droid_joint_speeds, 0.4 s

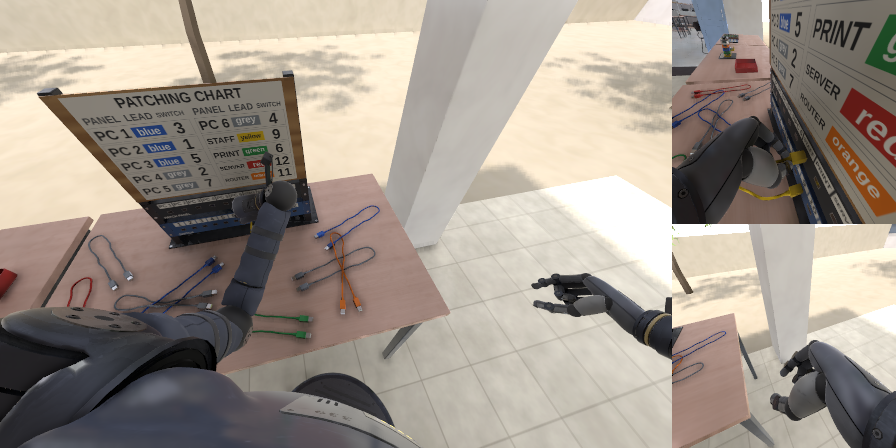R joints -12 41 25 118 73 -69 25, 444 -337 993, 9 64 -76, 99 -14 0, 17, tips 15 25 124, 15 69 126, 6 43 74, -10 40 66, -22 39 60. L joints 17 10 -1 106 -44 -107 115, 509 429 964, 54 35 -76, 54 -84 0, 0, tips 13 -39 123, 16 -56 126, 7 -44 65, -10 -41 58, -22 -41 52. Torso joints 754. Base. Head 18 50. Camera 117 21 1462, 62 20 -76, 31 -95 0

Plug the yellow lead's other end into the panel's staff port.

[-0.04, -0.01, 0.06, 0.02, 0.03, -0.01, -0.02, 0.83, 0.000, 0.000, 0.000, 0.000, 0.000, 0.000, 0.000, 0.000, 0.000, 0.000, 0.000, 0.000, 0.000, 0.000, 0.000, -0.13, 0.02, -0.04, 0.24, -0.01, -0.12, -0.01, 1.00, -0.006, 0.073, 0.025, -0.012, -0.079, 0.030, 0.000, 0.000, 0.016, 0.000, 0.001, 0.008, 0.001, 0.004, 0.011, -0.001, 0.002, 0.000, -0.005, 0.00, 0.00]
